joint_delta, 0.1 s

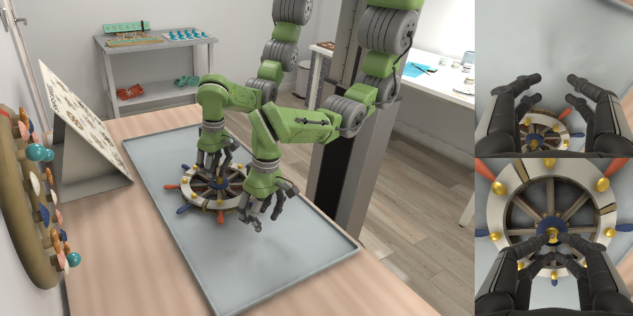R joints -31 26 20 71 114 155 126, 520 64 60, 1 0 -100, 94 33 1, 11, tips 16 -14 145, 18 13 145, -18 5 145, -18 -5 145. L joints 13 -9 74 45 124 142 -54, 511 301 72, 0 0 -100, 97 26 0, 40, tips 19 28 147, 18 -28 147, -18 -28 146, -18 28 146. Torso joints 670. Base. Camera 877 795 630, -43 -72 -54, -87 50 3

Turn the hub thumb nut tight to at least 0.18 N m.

R498498492508494502538489t502521489i500469482m500470479r500530479 L500501500499500500500501t499500500i500500500m500500500r500500501 B500500500
